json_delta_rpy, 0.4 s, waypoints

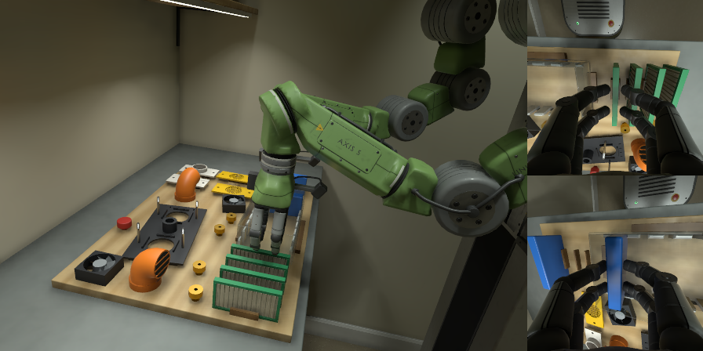R 414 -88 83, -5 -30 -95, 0 95 -30, 17, tips 18 -16 146, 18 18 146, -18 17 146, -18 -16 146. L 407 164 102, 1 0 -100, 2 100 0, 14, tips 18 15 147, 18 -15 146, -18 -15 146, -18 15 146. Base. Camera 352 730 473, 12 -91 -39, -98 -17 10

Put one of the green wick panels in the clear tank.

{"right": {"position": {"x": -0.1, "y": -0.3, "z": -0.4}, "rotation": {"roll": 0.1, "pitch": 0.2, "yaw": 0.0}, "grip": 0.02, "thumb": {"thumb_x": 0.0, "thumb_y": 14.6, "thumb_z": -6.7}, "index": {"index_x": 0.0, "index_y": -23.4, "index_z": -10.5}, "middle": {"middle_x": 0.0, "middle_y": -25.7, "middle_z": -12.0}, "ring": {"ring_x": 0.0, "ring_y": 22.2, "ring_z": -9.2}}, "left": {"position": {"x": -1.8, "y": 0.7, "z": -21.9}, "rotation": {"roll": 0.0, "pitch": 0.6, "yaw": 0.0}, "thumb": {"thumb_x": 0.0, "thumb_y": -0.2, "thumb_z": -0.4}, "index": {"index_x": 0.0, "index_y": -0.3, "index_z": 0.1}, "middle": {"middle_x": 0.0, "middle_y": -0.3, "middle_z": 0.1}, "ring": {"ring_x": 0.0, "ring_y": 0.4, "ring_z": 0.1}}, "base": {"forward": 0.1, "left": 0.0, "turn_left": 0.0}}
